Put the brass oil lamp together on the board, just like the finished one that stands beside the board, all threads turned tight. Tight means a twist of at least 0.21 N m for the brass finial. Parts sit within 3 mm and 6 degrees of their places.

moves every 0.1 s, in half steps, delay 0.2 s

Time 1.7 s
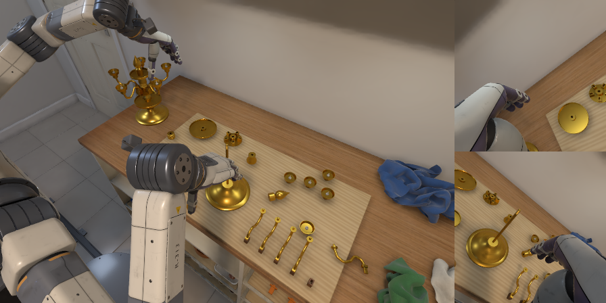C547 R488619325500600500559500580096t515488623i521606624m504606625r487607622l472604602e467623242 L451600425500600500441500419096t515512623i521394624m504394625r487393622l472396602e360578428

hold
B500497500
B500489500
B500479500
B500468500
B500458500
B500449500
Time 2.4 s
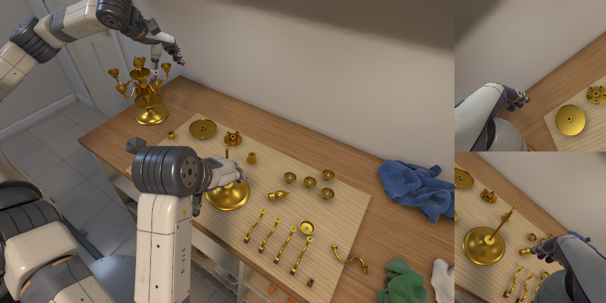C547 R494618321500600500559500580096t515488623i521606624m504606625r487607622l472604602e473623237 L457600420500600500441500419096t515512623i521394624m504394625r487393622l472396602e367578424

B500443500
B500437500
B500433500
B500431500
B500431500
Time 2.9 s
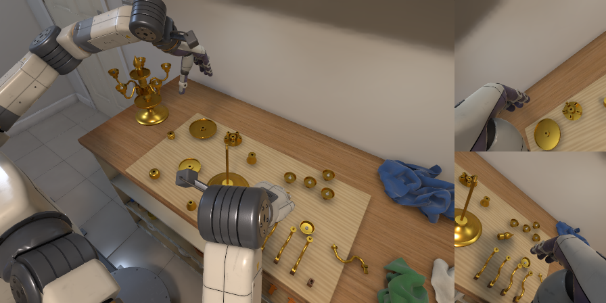C547 R519619302500600500559500580096t515488623i521606624m504606625r487607622l472604602e498623219 L482600401500600500441500419096t515512623i521394624m504394625r487393622l472396602e392578405

B500434500
B500437500
B500441500
B500448500
B500457500
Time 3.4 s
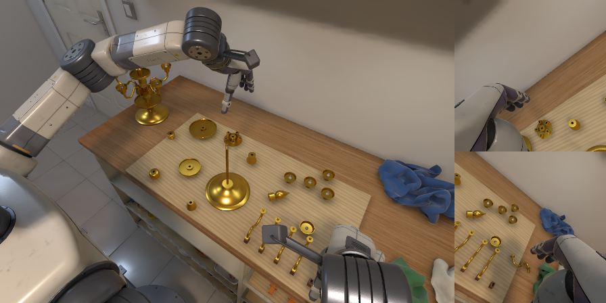C547 R547619281500600500559500580096t515488623i521606624m504606625r487607622l472604602e527623198 L511600380500600500441500419096t515512623i521394624m504394625r487393622l472396602e420578384

B500466500
B500476500
B500487500
hold
hold
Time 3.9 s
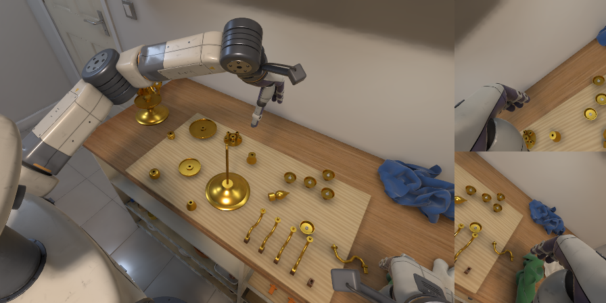C547 R561619271500600500559500580096t515488623i521606624m504606625r487607622l472604602e540623188 L524600370500600500441500419096t515512623i521394624m504394625r487393622l472396602e433578375

hold
hold
hold
E501500
L500500500 E516501
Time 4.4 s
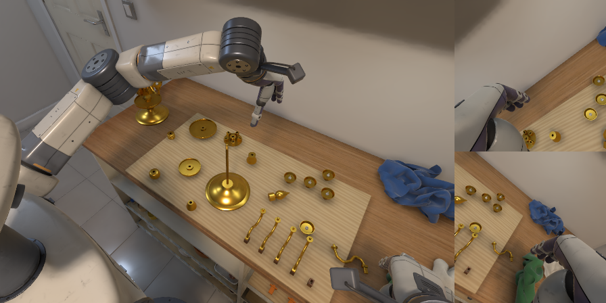C547 R560619271500600500559500580096t515488623i521606624m504606625r487607622l472604602e540623188 L523600371500600500441500419096t515512623i521394624m504394625r487393622l472396602e433578375

E545501
E579502
E606503
E616504
E607504
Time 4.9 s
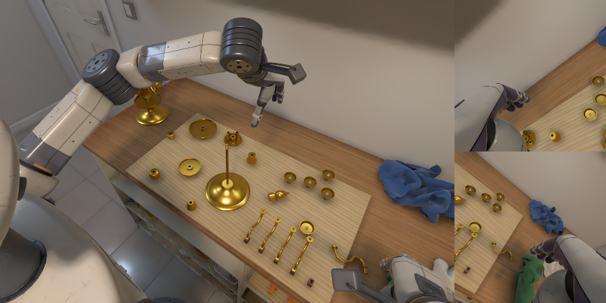C547 R561619271500600500559500580096t515488623i521606624m504606625r487607622l472604602e540623188 L524600371500600500441500419096t515512623i521394624m504394625r487393622l472396602e433578375

E580503
hold
hold
hold
hold
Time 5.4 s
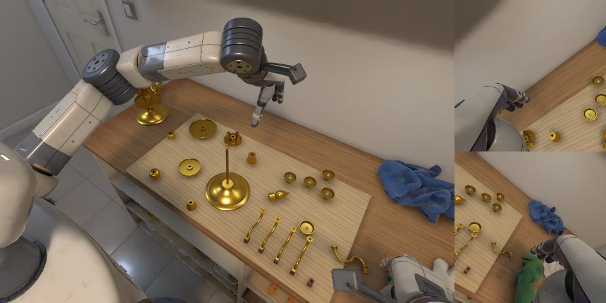C547 R561619271500600500559500580096t515488623i521606624m504606625r487607622l472604602e540623188 L524600371500600500441500419096t515512623i521394624m504394625r487393622l472396602e433578375

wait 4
L501502497497500499500
L501502495495500499500
L501506490492502498500e495500503
L502508487488502496500e491498505
L501508483483502494500e488498507
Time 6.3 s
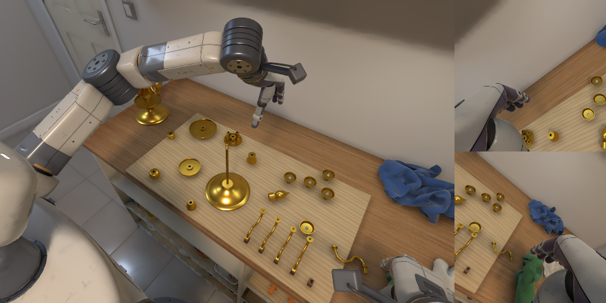C547 R561619271500600500559500580096t515488623i521606624m504606625r487607622l472604602e540623188 L524600370501600497441498420096t515512623i521394624m504394625r487393622l472396602e433578375

L500508477478502494500e489502509
L500510472474504495500e486502511
L500510465470504492500e482502513
L500508461464502491500e480504514
L498504457460500491500e480506514
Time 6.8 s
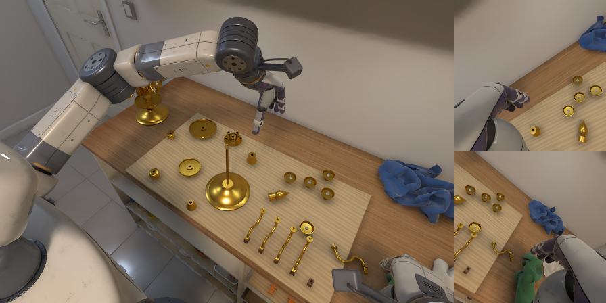C547 R561619271500600500559500580096t515488623i521606624m504606625r487607622l472604602e540623188 L524602363505598479438487423096t515512623i521394624m504394625r487393622l472396602e430578377

L496500454454498490500e476500514
L493494449450498490500e473502516
L491486447445496491500e471504517
L490480445441494491500e469506518
L489470446436490494500e471506517
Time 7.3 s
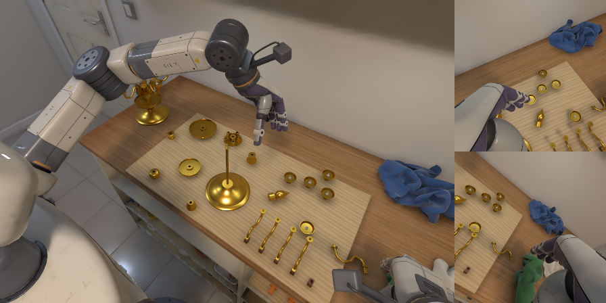C547 R561619271500600500559500580096t515488623i521606624m504606625r487607622l472604602e540623188 L524602350513582444436464432096t515512623i521394624m504394625r487393622l472396602e423579381

L486460450432488496500e466506518
L485450455426486498500e462506518
L485442463423484500500e462506518
L485432474419480502500e460508519
L487426489417478505500e459508517
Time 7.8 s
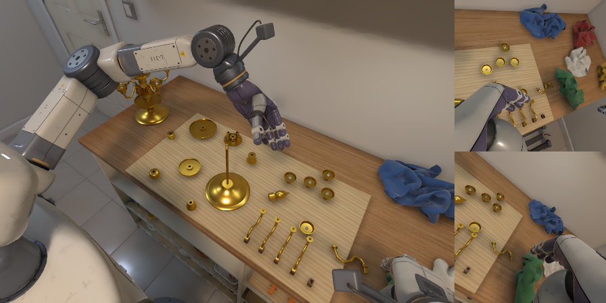C547 R561619271500600500559500580096t515488623i521606624m504606625r487607622l472604602e540623188 L521591335524536410440433457096t515512623i521394624m504394625r487393622l472396602e415580386

L489422504413476510500e456510517
L491420520409474512500e455510515
L491422536409472515500e455512515
L492430553406472519500e453512514
L491440571404472523500e450514514
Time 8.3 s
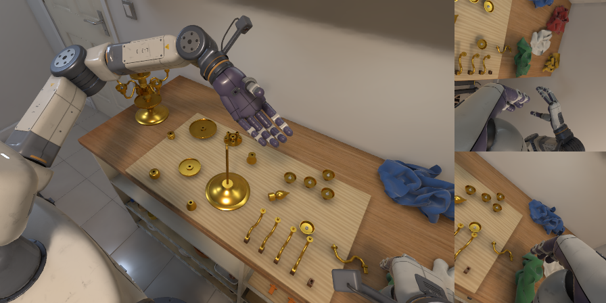C547 R561619271500600500559500580096t515488623i521606624m504606625r487607622l472604602e540623188 L519569336544469416450414506096t515512623i521394624m504394625r487393622l472396602e404582390

L488454582403474525500e452518513
L482468587402476526500e447524513
L476480596399478526500e445534514
L469490607398480524500e444538512
L464500619399478523500e441542510
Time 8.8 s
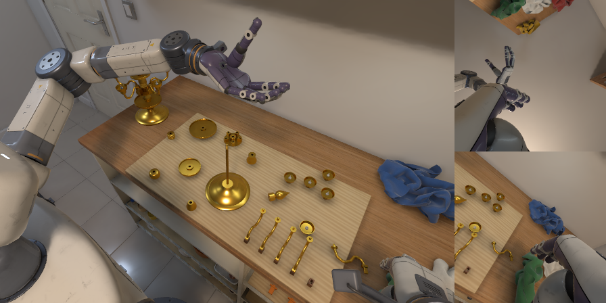C547 R561619271500600500559500580096t515488623i521606624m504606625r487607622l472604602e540623188 L517554357570432476459435564096t515512623i521394624m504394625r487393622l472396602e391587393

L460514631401474525500e439542506
L455532639402470526500e439542504
L449550633404470527500e437540500
L443566618405472529500e442538497
L436580596409478531500e440536494
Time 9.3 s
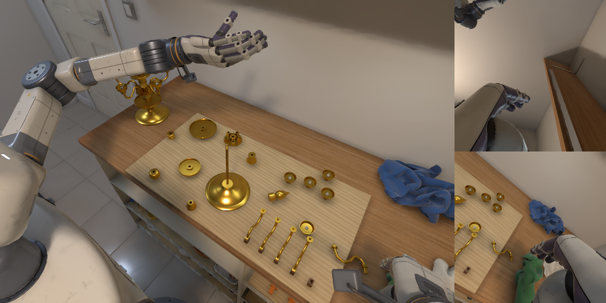C547 R561619271500600500559500580096t515488623i521606624m504606625r487607622l472604602e540623188 L507559393579460547448496585096t515512623i521394624m504394625r487393622l472396602e375597394

L433588571412482532500e445530491
L430592547415486532500e444530489
L428590524419490532500e448526487
L426584505423494532500e449516484
L425580491428496531500e450516483
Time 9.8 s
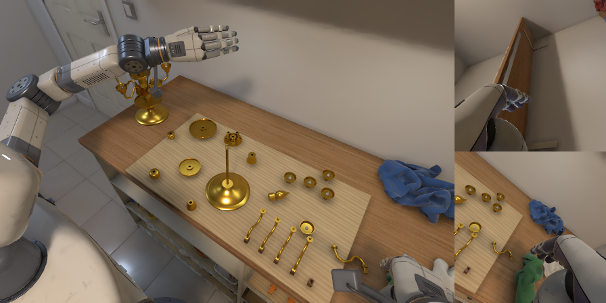C547 R561619271500600500559500580096t515488623i521606624m504606625r487607622l472604602e540623188 L490583413570529565429539559096t515512623i521394624m504394625r487393622l472396602e361605392

L424568482435498532500e457514483
L424562478440500531500e460514484
L426550477446502530500e466510486
L431538478455502529500e474506488
L436528482463502527500e479504489
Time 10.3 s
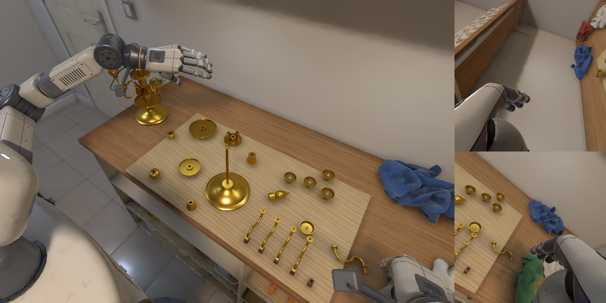C547 R561619271500600500559500580096t515488623i521606624m504606625r487607622l472604602e540623188 L469603408554577534416545532096t515512623i521394624m504394625r487393622l472396602e349609387

L442520486469504523500e483502491
L448514487473504521500e486502492
L453512488478504518500e489504493
L459508490481504516500
L464504491484504512500
